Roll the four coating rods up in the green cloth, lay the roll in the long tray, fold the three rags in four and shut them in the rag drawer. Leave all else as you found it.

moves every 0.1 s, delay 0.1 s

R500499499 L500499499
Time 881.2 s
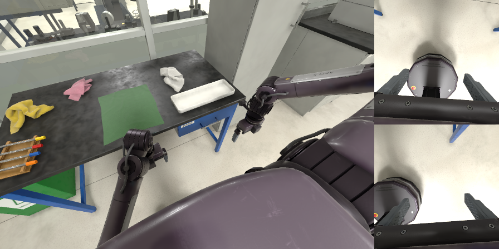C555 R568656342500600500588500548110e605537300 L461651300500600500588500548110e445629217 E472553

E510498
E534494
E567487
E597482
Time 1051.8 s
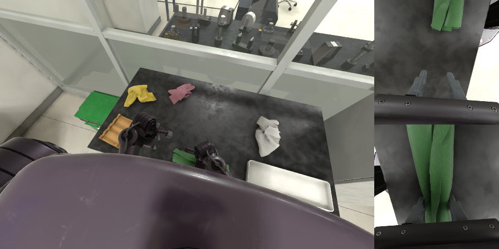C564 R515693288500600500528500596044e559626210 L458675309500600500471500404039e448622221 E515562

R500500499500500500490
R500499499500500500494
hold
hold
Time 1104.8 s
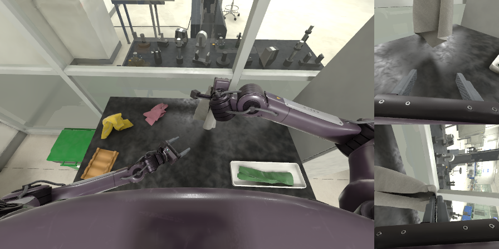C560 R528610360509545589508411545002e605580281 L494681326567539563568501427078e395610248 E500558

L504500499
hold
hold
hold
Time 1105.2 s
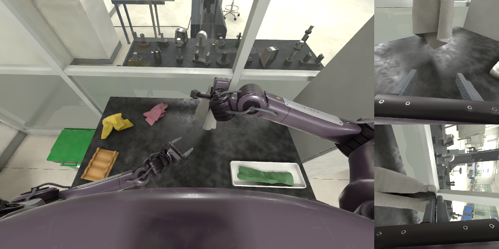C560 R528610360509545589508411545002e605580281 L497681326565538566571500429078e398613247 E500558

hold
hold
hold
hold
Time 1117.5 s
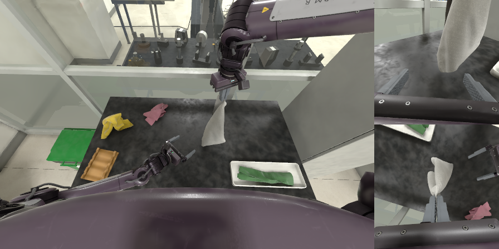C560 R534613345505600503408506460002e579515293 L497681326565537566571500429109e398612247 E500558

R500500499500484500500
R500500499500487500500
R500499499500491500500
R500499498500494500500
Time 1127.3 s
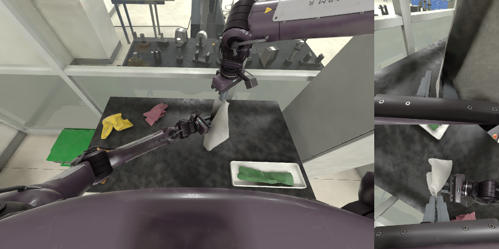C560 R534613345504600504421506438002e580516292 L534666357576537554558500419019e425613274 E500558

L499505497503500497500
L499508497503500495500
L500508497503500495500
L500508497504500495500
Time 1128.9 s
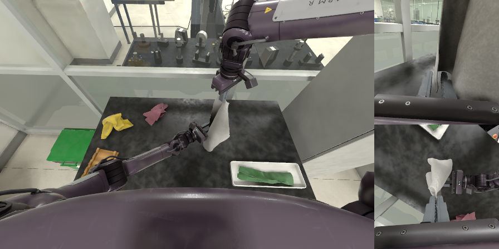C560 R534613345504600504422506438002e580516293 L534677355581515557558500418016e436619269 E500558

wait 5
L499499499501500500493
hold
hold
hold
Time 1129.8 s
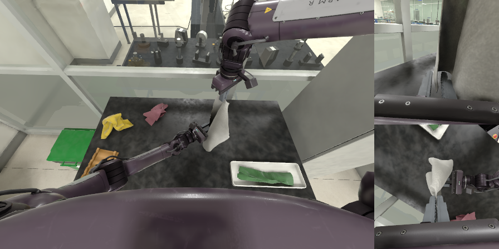C560 R534613345504600504421506438002e580516293 L534677355581514557558500418016e437619269 E500558

hold
L499499498500500500497
hold
L499499499500500500497
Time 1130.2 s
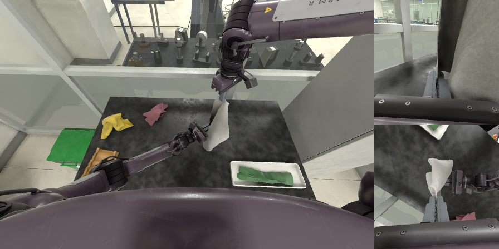C560 R534613345504600504421506438002e580516292 L534677355581514557558500418002e436619269 E500558

hold
hold
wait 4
L499498499
hold
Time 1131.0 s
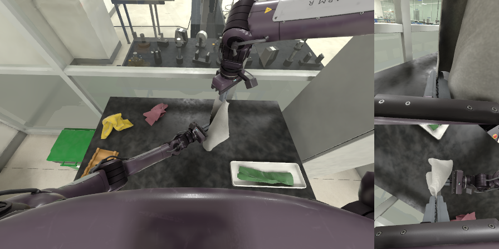C560 R534613345504600504421506438002e580516293 L534677355581514557558500418002e436619269 E500558

hold
hold
R499500498500499501500 L496499498500500501500
R499500498501498501500 L491499498499501503500
R499501498502496501500 L484499498499502505500
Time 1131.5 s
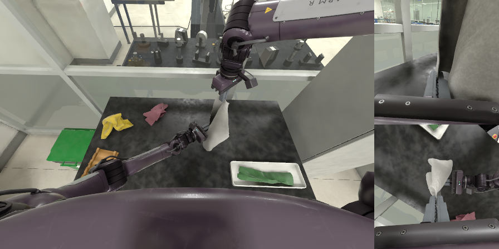C560 R534614345504600504422505438002e581516292 L533676355581515557558501418002e435619269 E500558

R498502498502495501500 L478498498499502508500
R498503498502494501500 L474497497498503510500
R498504498502493502500e507508501 L471495497498503511500e466485509
R498504498503492502500e510511501 L470495497498503512500e467483509
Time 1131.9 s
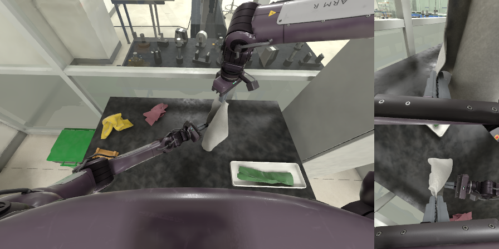C560 R533615345502600507426506433002e583516292 L524676354580526554555505417002e424616270 E500558

R498504498503492502500e509509501 L471495497498503512500
R499503498503493502500e507506500 L473493496498504512500
R498503497502493502500 L473492496498504512500
R498503498502492502500 L473490496498503512500
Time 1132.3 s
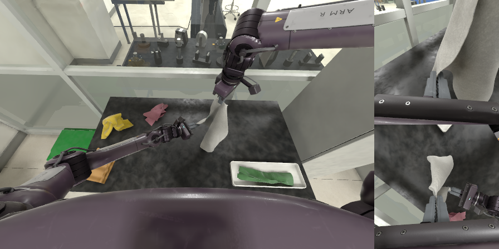C560 R533617344497599511435506424002e588520291 L510673353575544549549513414002e407606273 E500558

R498504498503492502500 L474489496498503512500
R498504498503492503500 L475488496498503513500
R499503498503492503500 L475487496497503513500
R500504498503493502500 L477487496497503512500
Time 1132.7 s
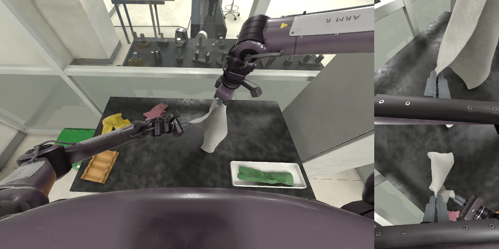C560 R532619344492599514444507418002e591521290 L500669352569557545543518411002e400600274 E500558

R499504498503493502500 L478486496498504512500
R498504498502492502500 L479485495498504512500
R498503497502492502500e507507499 L479484495497503512500
R499503497503493502500 L480483496497503512500
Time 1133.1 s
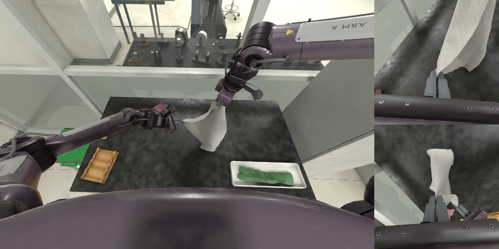C560 R531621344488598516453509412002e594523289 L490663350559571539534522409002e393592275 E500558

R499504498503493502500e509511499 L481482496498503512500
R499504498502492503500 L483482495498503512500
R499504498502492503500 L483481494498503513500
R499503498503493502500 L484480494497503513500
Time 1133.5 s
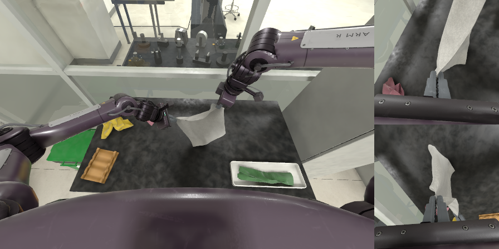C560 R531623343482597518463511408002e598527288 L481656348546582534526524407002e391584278 E500558

R498503498503493502500 L485480494497504512500
R499504498503492502500 L486479495498504512500
R499504498503492502500 L488479494498503512500e510483517
R499504498503493502500 L490478494497503512500e511481518
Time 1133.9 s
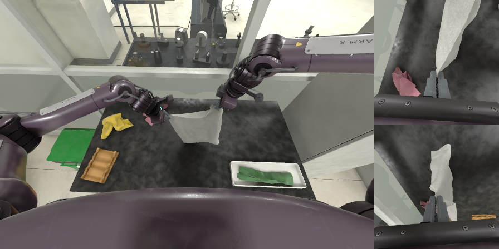C560 R530625343477595520474514404002e601528286 L474647346531590529517525405002e391578283 E500558

R499504498503493502500e505509499 L491478494497503512500e513479519
R499504497502492502500e506512499 L491477494497503513500e514475519
R498503498502492502500e506511499 L492477494498503513500e515473518
R498503498503493502500 L494478494498503511500e515473516
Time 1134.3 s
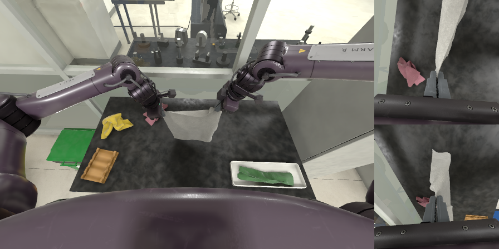C560 R529627343471594521485517403002e604532285 L469637344515596524508523403002e396568290 E500558

R499502498502494502500 L495481494498502509500e513472513
R500502498501496501500 L496486496498502507500e511475510
R499501499501498501500 L498492497499501504500e510483507
L498496498500500502500
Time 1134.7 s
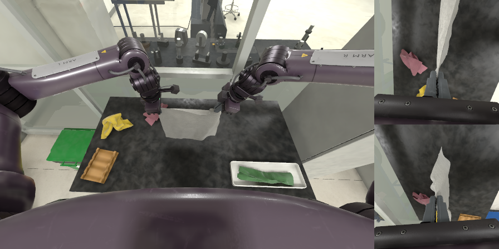C560 R529628342467592521493519402002e605534284 L467629342501598521501521402002e401554296 E500558

hold
L500500499500501500500
hold
L500499498
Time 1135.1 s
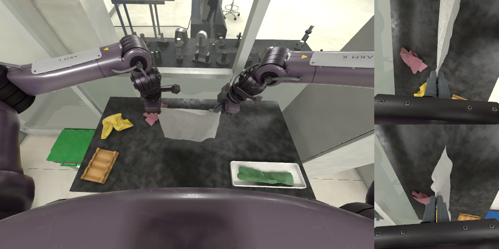C560 R529629342466592521493520402002e606534284 L466628342500598521501521402002e401554296 E500558

hold
hold
hold
hold
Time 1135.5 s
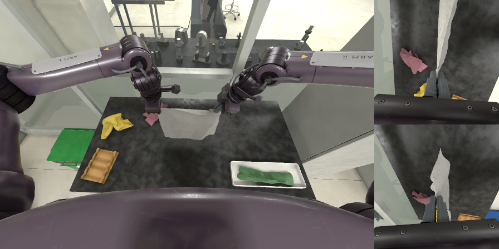C560 R529629342466592521493520402002e606534284 L467628342500598521501521402002e401554296 E500558

hold
hold
hold
R500500502 L499501502
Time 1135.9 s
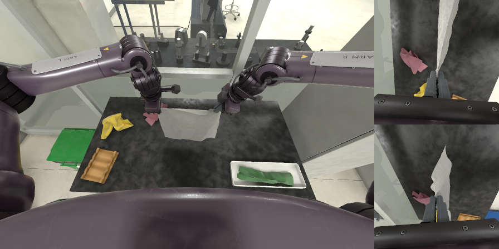C560 R529629342466592521493520402002e606534284 L467628342500598521501521402002e401554296 E500558

R500502506500499499500 L499502507e504495503
R500505512 L499505512499500500500e507491504
R500508516499500499500e493499508 L498508517e510490506
R500511517499500499500e485507514 L498512517499500500500e511492506
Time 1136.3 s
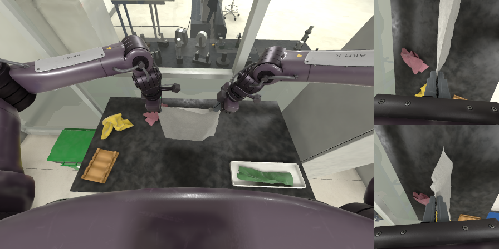C560 R529631346467592520494519402002e603535286 L466631346500598520501520402002e403553297 E500558

R501512516499499498500 L498512516499500500500e512493506
R501513511499499498500 L498512511499500500500e512495506
R500514504499499498500 L498513504499500500500e508500504
R500514497499499498500 L499514497499500499500
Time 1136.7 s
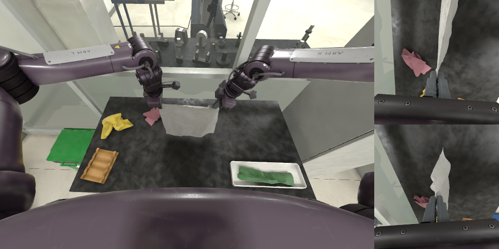C560 R529636353469593518495517402002e597537291 L466636353500598518501518402002e408548299 E500558

R500516491499500498500 L499515491498500500500
R500516486499500498500 L500516486498500500500
R500517483498499498500 L500517482
R500517482e501512502 L499517481499500500500
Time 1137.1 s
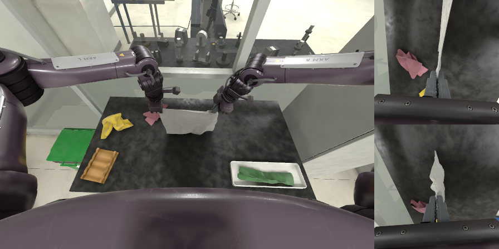C560 R529644349472595515496515401002e597540293 L466643349500599515501515401002e407552299 E500558

R500516481499500499500e504516500 L499517481498501500500
R501516480498500498500e502514501 L500517481498501500500
R501517480498499498500e499510502 L500517480498500500500
R500517479499499498500 L500516479
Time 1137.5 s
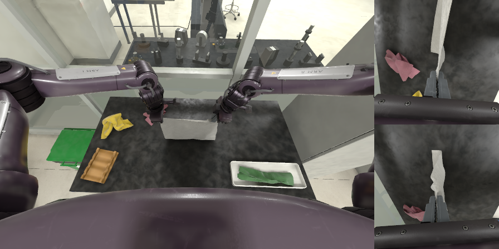C560 R529651342473595513497513401002e598545293 L466651342500599513500513401002e406555298 E500558

R499517478 L499517477499500500500
R500516477499500498500e502512500 L499516477498500500500
R501516476498500498500e503516499 L500516477
R501516476498499499500e502515499 L500516477499500500500
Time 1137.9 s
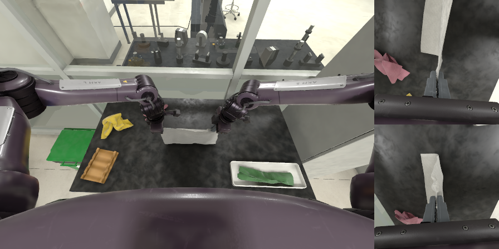C560 R529660332476596511498511401002e600552292 L466660332500599511501511401002e404561297 E500558

R500516477498499499500 L499517476498500500500e496515496
R500515477499500498500 L500515476e497515496
R500515477499500498500e500514499 L500515477498500500500
R500514477498499498500e503517497 L499514478
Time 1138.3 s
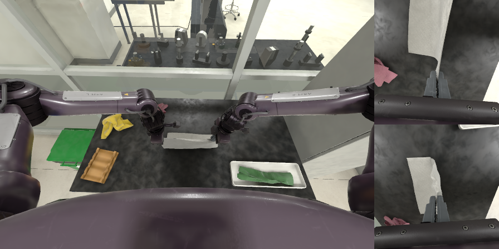C560 R529666323478597509498509400002e600554292 L466666323500600509501509400002e402565296 E500558

R500513478 L500513478498500500500
R500513479498499499500 L500513478497501500500
R500513479497499498500 L500512479497501500500
R500512480497500498500 L499512480497500500500
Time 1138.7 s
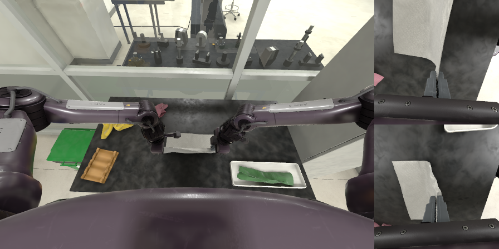C560 R529673313480598505500505400002e601561291 L466673312500600505500505400002e401570294 E500558

R500511480497500499500 L499511481
R500509482498499499500 L500509481498500500500
R500507484498499498500 L500507484497500500500
R500505488 L500505489
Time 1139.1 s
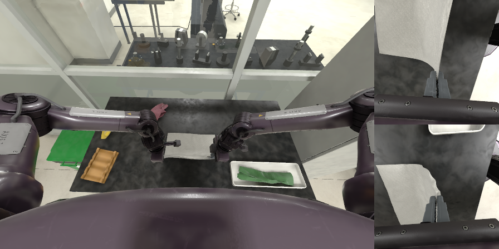C560 R529677306482598502500502400002e601563291 L466677305500600502501502400002e401572293 E500558

R500502494 L500503494
R501501497 L499501496
R501500498499500500500
L500499499
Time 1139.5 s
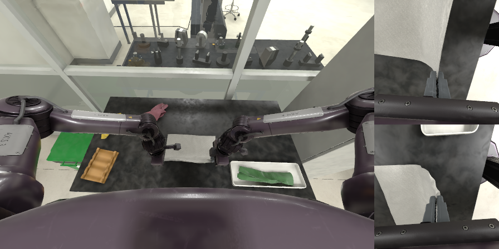C560 R530679303483598501501501400002e600565291 L466679302500600500501500400002e401574293 E500558

hold
hold
hold
R500500498 L499499497
R500500495 L499500495
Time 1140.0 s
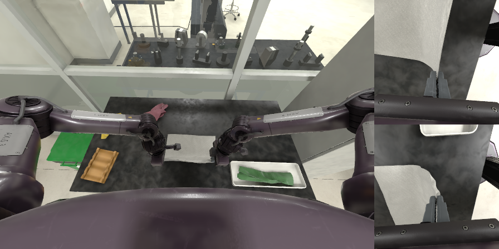C560 R530679303483598500501500400002e600565291 L466679302500600500501500400002e401574293 E500558

R500500491 L499500492
R500500488 L499500488
R500500485 L499500485
R500500484e504506495 L499501484e501500500
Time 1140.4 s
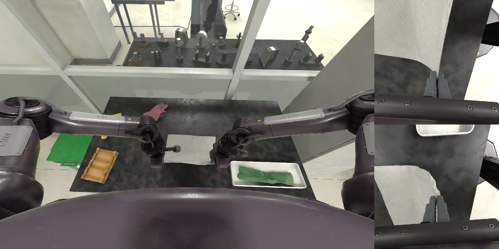C560 R529679300483598500501500400002e601565290 L466679299500600500501500400002e401574292 E500558

R500501484e507510492 L500501483
R500501484 L500500485
R500501486 L499500485
R500500488 L499500487
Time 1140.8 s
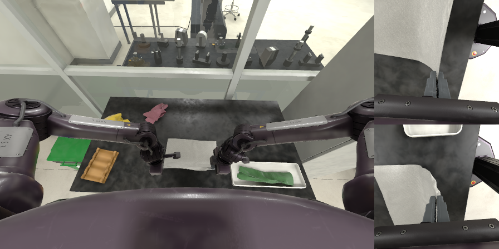C560 R529680292483598500501500400002e603569288 L466680292500600501501501400002e400575291 E500558

R500500491 L499500491499500500500
R500500494 L499500495
L499500497
R500500498
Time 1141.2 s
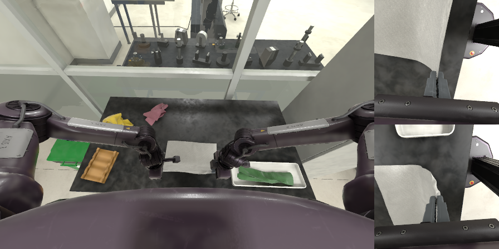C560 R529680289483598500500500400002e604569287 L466680289500600500501500400002e400576291 E500558

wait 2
R500499499
hold
R500499501 L500499501
R501499503500501499500 L500499503
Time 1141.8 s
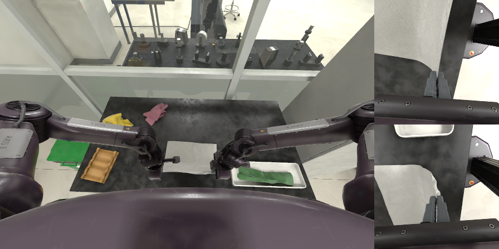C560 R529680289483598500501500400002e604569287 L466680289500600500501500400002e399576291 E500558

R502499507500502499500 L501499508
R502498511500503498500 L501499513500501501500
R502498515500504497500 L501499517
R503499517499504497500 L502499519500501500500
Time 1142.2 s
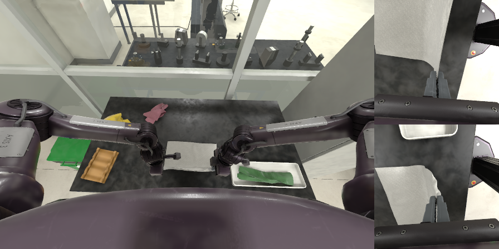C560 R530680293485599500497500400002e603569288 L466680294500600500500500400002e400575292 E500558

R503499517499505498500 L502499520
R503499517500505497500 L502499520500501500500
R503499516499505497500 L502499519
R502500516499505498500 L502500519500501500500
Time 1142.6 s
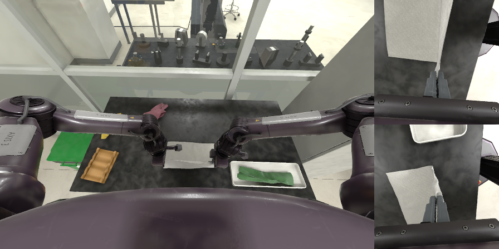C560 R531680301488599500489499401002e600568290 L467680303500600499499499400002e403574294 E500558

R503502516499505498500 L501502519499501500500e508497506
R503505516499506498500 L501504519498501500500e511498507
R502508516498506498500 L502507518498501500500e513500507
R503510516498506498500 L502510518e514504506
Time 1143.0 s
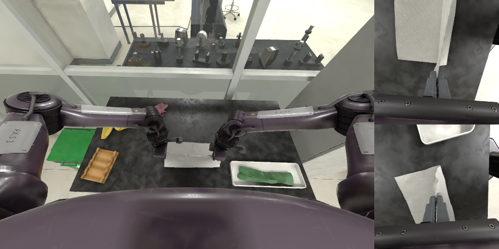C560 R532682310491600499480497402002e596569293 L468682313500600497497497400002e408574297 E500558

R503511515498506498500 L502511518498501500500
R503512514499506498500 L501512516
R502512513499506498500 L501512516498501500500
R502512512499506498500 L501512514
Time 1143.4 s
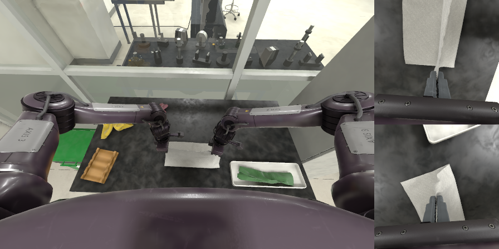C560 R533687317494600497470495405002e591572295 L469687321500600494496494400002e413576298 E500558

R502511512499506498500 L501512513498500500500
R502511512499506498500 L500512513498500500500
R502512510499506498500 L500511513498501500500
R502512510499506498500 L501512512
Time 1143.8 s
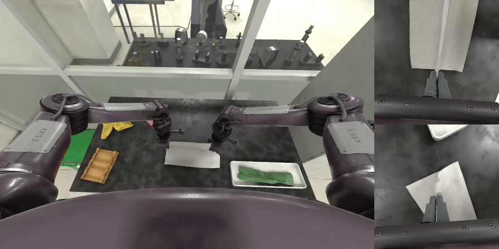C560 R534692322496600495463494407002e588575296 L470692326500600491495491400002e418579299 E500558

R502513510499506498500 L501513511499500501500
R502513509499506498500 L500512510498500501500
R502512508499505498500 L500512509498501500500
R502511507499505498500 L500511508
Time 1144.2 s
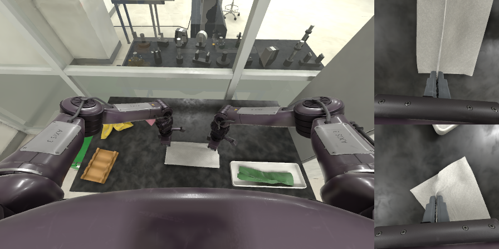C560 R535699327498600493453493412002e580580297 L470699332500599488495488401002e428583300 E500558

R501510506499506498500 L500510507499500500500
R501509504499505498500 L500509505498500500500
R501508503499504498500 L499508504498501500500
R501507503499503499500 L499507503498501500500
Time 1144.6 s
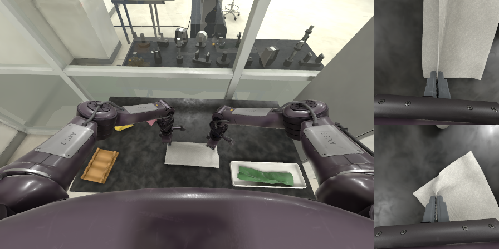C560 R535703329500600492447493415002e577583298 L471703335500599486494486401002e434586299 E500558

R501506502499503500500 L499506502498500501500
R501504501499502500500 L499504501
R501503500499501499500 L500502500499500500500
R500502499500501499500 L499501499
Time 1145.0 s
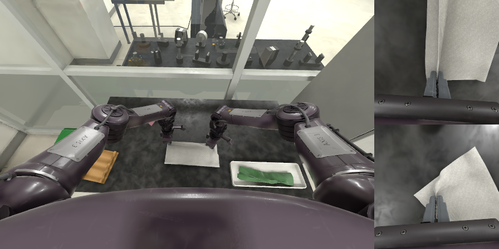C560 R535706331500599490444491418002e573585298 L471706336500599483494483402002e442589298 E500558

hold
hold
R501499499500500500510 L499499498500500500510
R502499500500500500516 L499499499500500500516
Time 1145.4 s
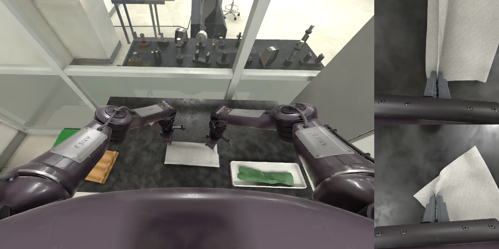C560 R535706331500599490444492418002e572586298 L471707337500598483494483402002e444590298 E500558

R502500502 L499499501
R503500503500500500529 L499499503500500500530
R503500503 L499500503
R502500503500500500518 L501499502500500500519
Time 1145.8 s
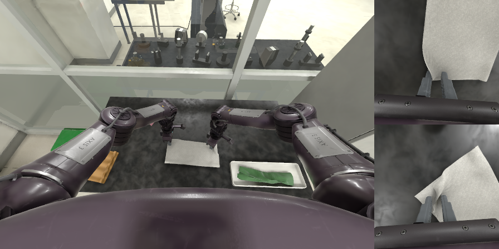C560 R536707332500599490443491418031e572586298 L471707339500598482494482402031e448591297 E500558

R501499501 L501498500
R500499500 L500498499
hold
hold
